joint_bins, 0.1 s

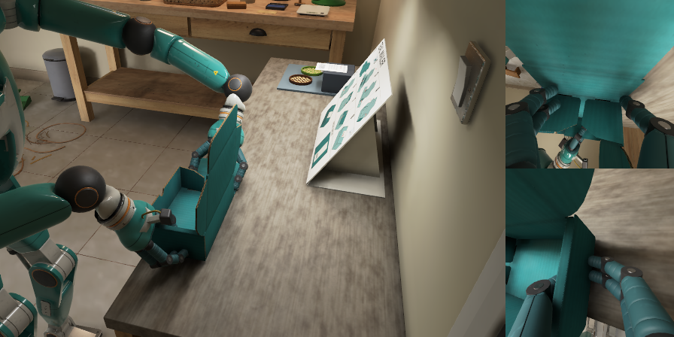R joints 55 38 -47 89 -130 60 -44, 583 -82 824, 45 36 -82, 18 -93 -31, 4, tips 0 -17 145, 12 5 145, -12 5 143. L joints 73 43 -70 46 -53 70 5, 578 164 820, -6 -65 -76, 100 1 -9, 88, tips 0 53 145, 12 -54 147, -12 -52 147. Torso joints 475. Base. Camera 837 -563 1383, -18 80 -57, 97 24 2

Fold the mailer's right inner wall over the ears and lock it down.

128 128 128 128 128 128 128 0 128 128 128 128 128 128 128 128 128 128 128 128 128 128 128 128 173 128 128 128 128 128 128 128 128 128 128 128 128 128
